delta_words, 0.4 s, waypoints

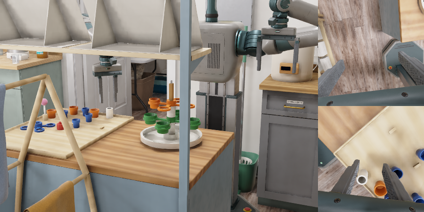R -240 503 2013, 1 100 -1, -95 0 -32, 55. L 473 315 1763, 0 100 0, -91 0 42, 128. Base. Camera 618, 0 26 97, 100 0 0

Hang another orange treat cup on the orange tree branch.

R left 82 down 41 away 83 ccw 2 tipleft 1 L left 1 away 1 tipaway 0 B500500500
